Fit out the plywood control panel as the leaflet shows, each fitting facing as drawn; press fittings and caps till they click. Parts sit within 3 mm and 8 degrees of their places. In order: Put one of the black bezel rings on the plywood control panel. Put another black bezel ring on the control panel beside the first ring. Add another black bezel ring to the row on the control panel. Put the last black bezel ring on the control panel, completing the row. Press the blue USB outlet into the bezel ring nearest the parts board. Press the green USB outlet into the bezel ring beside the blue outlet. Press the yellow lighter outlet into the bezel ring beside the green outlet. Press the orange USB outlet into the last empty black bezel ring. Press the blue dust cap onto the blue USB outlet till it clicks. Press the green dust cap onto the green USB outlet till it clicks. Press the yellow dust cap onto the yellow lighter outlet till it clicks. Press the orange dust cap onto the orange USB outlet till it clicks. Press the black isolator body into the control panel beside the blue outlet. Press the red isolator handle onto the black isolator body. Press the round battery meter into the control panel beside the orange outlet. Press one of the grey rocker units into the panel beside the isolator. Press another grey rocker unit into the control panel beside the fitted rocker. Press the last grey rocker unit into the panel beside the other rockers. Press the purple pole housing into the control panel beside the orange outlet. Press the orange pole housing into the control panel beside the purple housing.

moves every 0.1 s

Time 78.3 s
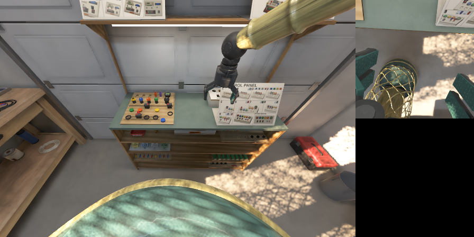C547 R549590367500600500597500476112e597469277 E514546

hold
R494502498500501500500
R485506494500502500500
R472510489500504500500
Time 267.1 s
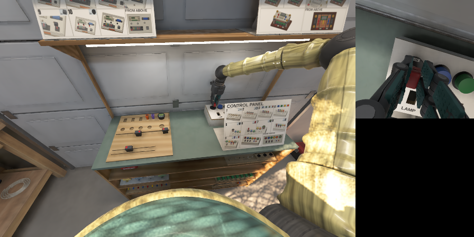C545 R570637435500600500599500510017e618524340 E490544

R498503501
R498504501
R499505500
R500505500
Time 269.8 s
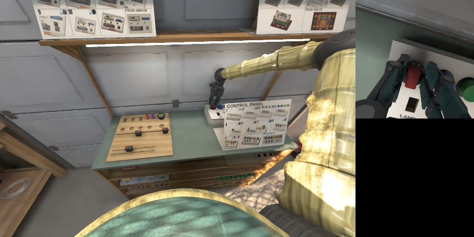C545 R570642436500600500599500510030e617526342 E490544

R499494499
R499487499
R491483498
R478485497
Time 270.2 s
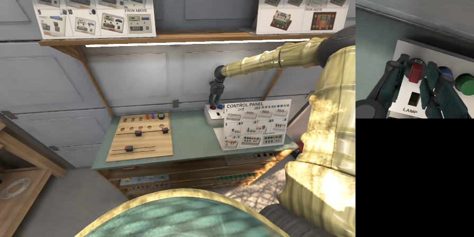C545 R567637436500600500599500510030e616523341 E490544

R463491495e483491506
R451497494e476493510
R445500493e470493513
R443502492500500500539e467494514
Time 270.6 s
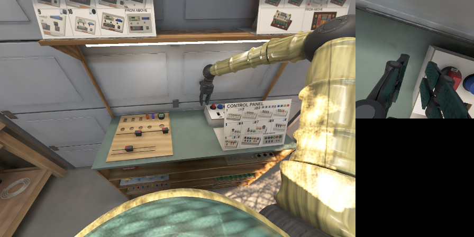C545 R549636434500600500599500510030e606520345 E490544

R444504492e466495514
R444506493e465498514
R444506493e464499514
R445507493500499500500e464501514
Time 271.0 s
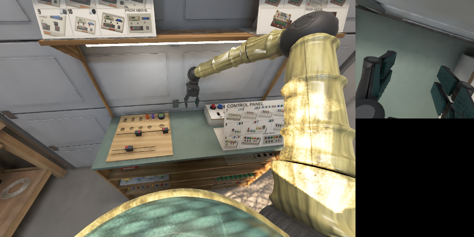C545 R525638431500600500599500510069e591518351 E490544

R444508493e462502513
R444508493e461503512
R445509492e461504511
R446509493e461505510
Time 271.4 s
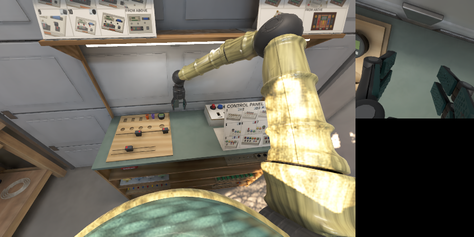C545 R498642428501600500599499511069e573520357 E490544

R446511493e459508510
R445512493e459510509
R447513493
R450514493
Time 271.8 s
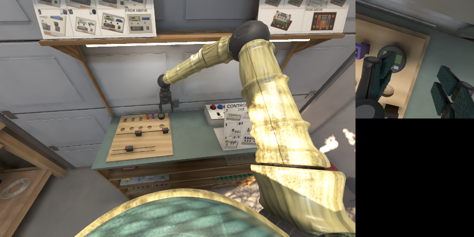C545 R475648425501600500599499511069e555524361 E490544

R460513494
R474513496
R488509499500500501500e493510504
R496503500
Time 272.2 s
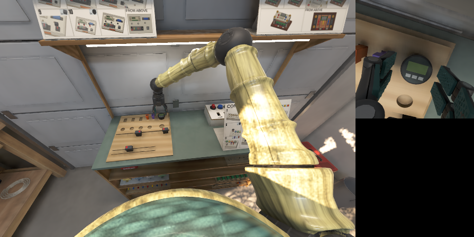C545 R465652424500600500599500511069e545528363 E490544

hold
hold
hold
R501501499500500500504
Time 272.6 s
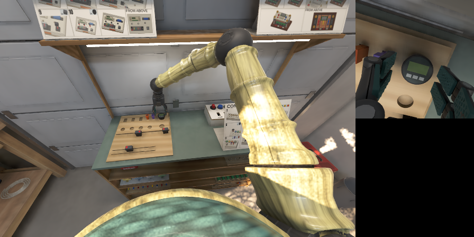C545 R465652424500600500599500511069e545528363 E490544

R503507499
R504512498
R502513499
R500509500
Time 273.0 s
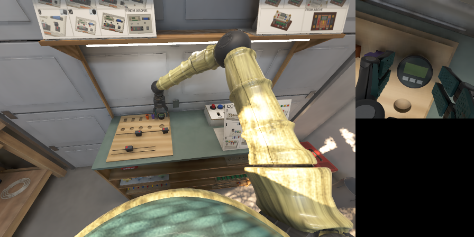C545 R467657424500600500599500511073e545530364 E490544

R499504500
hold
hold
R500500500500499500472
hold
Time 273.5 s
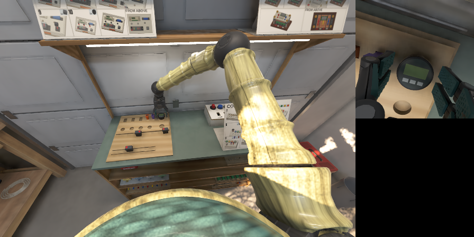C545 R466658424500600500599500512073e544531364 E490544

R500500499500500500500
R500499499
hold
hold
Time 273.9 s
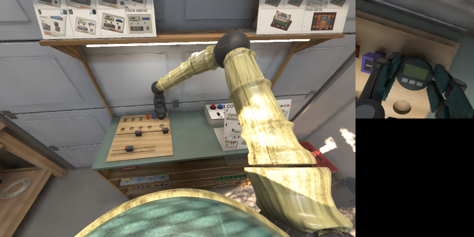C545 R467658424500600500599500512055e544531364 E490544

R500495500
R500487500
R505478500
R514473501e518485494
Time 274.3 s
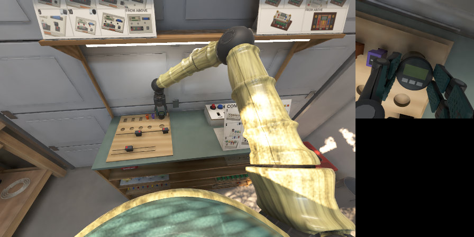C545 R467653424500600500599500512055e546527363 E490544

R528473503e529485494
R542476505e537484492
R550479506e542485491
R553481506e544488490
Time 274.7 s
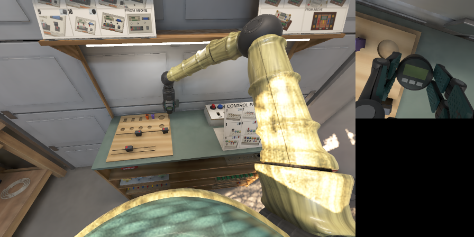C545 R486641426499600500599500512055e561520359 E490544

R554484506e543490489
R555486506e542492488
R555487506e541493488
R555488506e540495487
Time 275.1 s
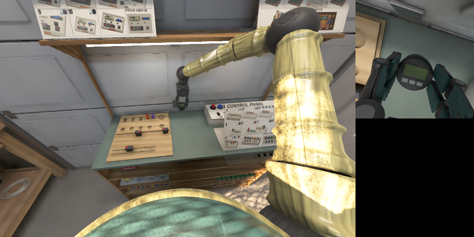C545 R510635428500600500599500512055e580517354 E490544

R555490506e539497486
R555491506e539499486
R555491506e537499485
R556491506e536501485
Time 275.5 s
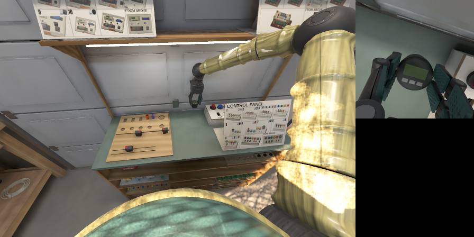C545 R534631430499600500599501512055e597516348 E490544

R556492506e535503484
R555493506e533503484
R555494506e532505484
R555494506500501499500e531506485
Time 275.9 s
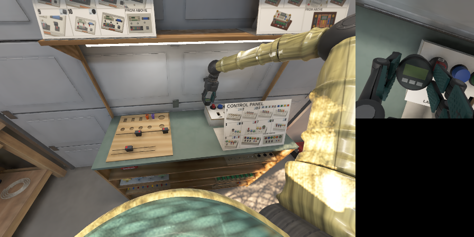C545 R559629433500600500599500512055e612517341 E490544

R556495507e529507485
R556495507e527507485
R556497506e526509485
R556497506e525510486
